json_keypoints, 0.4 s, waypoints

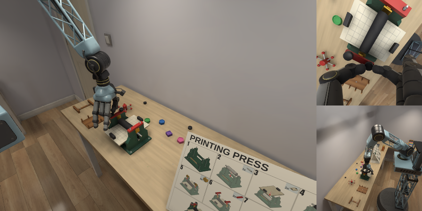R 533 86 143, 0 0 -100, -95 -32 0, 15, tips 0 -21 159, 30 103 173, 0 18 161, -30 96 176. Base. Camera 148 -519 640, 66 50 -56, 58 -81 -3
{"arm": {"points": [532.9, 85.8, 262.6, 550.2, 91.5, 142.6, 516.7, 80.2, 142.5], "thumb": [0.0, -21.1, 158.7], "index": [30.3, 103.2, 173.3], "middle": [0.0, 17.6, 161.0], "ring": [-30.3, 95.5, 176.3]}, "base": [0.0, 0.0, 0.000]}

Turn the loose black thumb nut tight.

{"arm": {"points": [533.2, 86.2, 263.4, 550.8, 92.0, 143.5, 516.2, 80.1, 143.4], "thumb": [0.0, -22.1, 158.7], "index": [30.3, 103.9, 173.4], "middle": [0.0, 18.5, 161.1], "ring": [-30.3, 96.2, 176.4]}}
